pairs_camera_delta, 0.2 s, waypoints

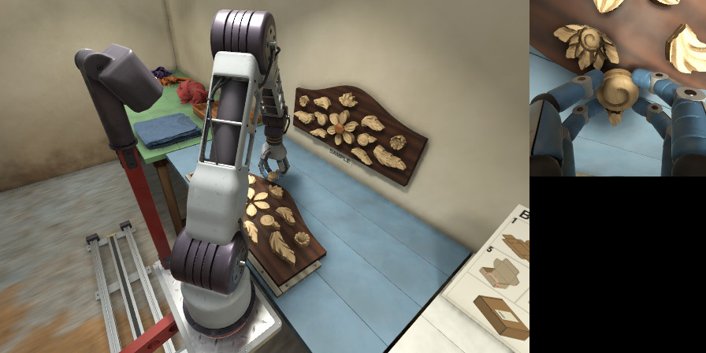R 34 -8 1001, -1 79 61, -88 -29 37, 28, tips 19 -21 146, 18 22 146, -18 24 146, -18 -25 146. Base. Camera 669, 1 -80 -60

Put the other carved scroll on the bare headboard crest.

position x=-62 y=+2 z=-6 rotation rx=+0.2 ry=-15.6 rz=-11.8 grip=-15 thumb thumb_x=+0 thumb_y=+6 thumb_z=-2 index index_x=+0 index_y=-11 index_z=-3 middle middle_x=+0 middle_y=-13 middle_z=-4 ring ring_x=+0 ring_y=+13 ring_z=-4 | base forward=+0 left=+1 turn_left=+0.0
